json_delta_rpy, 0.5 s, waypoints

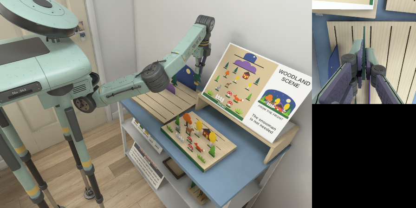R 771 -175 242, 1 0 -100, -100 -8 -1, 2. Base. Camera 3 -839 824, 46 62 -63, 81 -59 1

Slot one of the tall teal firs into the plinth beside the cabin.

{"arm": {"position": {"x": -80.7, "y": -174.3, "z": -21.4}, "rotation": {"roll": 0.3, "pitch": 0.5, "yaw": -3.2}, "grip": 0.00}, "base": {"forward": -0.1, "left": 0.0, "turn_left": 0.0}}
